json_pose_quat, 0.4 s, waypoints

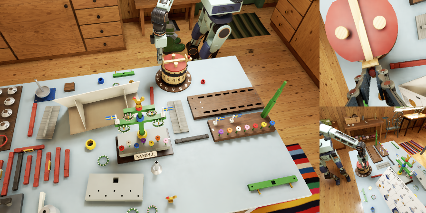R 502 463 161, 0 1 -100, 3 100 1, 13. Base. Camera 715 1462 1108, -12 -57 -81, -98 21 0
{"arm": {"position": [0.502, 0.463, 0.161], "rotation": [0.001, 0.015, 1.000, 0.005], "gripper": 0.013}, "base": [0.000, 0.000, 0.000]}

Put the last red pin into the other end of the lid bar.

{"arm": {"position": [0.501, 0.463, 0.155], "rotation": [0.001, 0.015, 1.000, 0.003], "gripper": 0.000}}
